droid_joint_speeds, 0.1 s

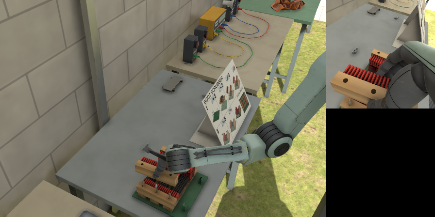R joints -75 23 77 -40 -106 134, 372 480 1000, 32 26 -91, 50 -86 -7, 50, tips 19 21 149, 27 90 150, 5 90 150, -16 91 145. Torso joints 834. Base. Camera -284 935 1942, 63 -45 -63, -57 -82 1

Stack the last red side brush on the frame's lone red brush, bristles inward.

[-0.08, 0.07, -0.25, 0.08, 0.03, 0.44, 0.69, 0.000, 0.000, 0.000, 0.000, 0.000, 0.000, 0.000, 0.000, 0.000, 0.000, 0.000, 0.000, 0.000, 0.000, 0.000, 0.00]
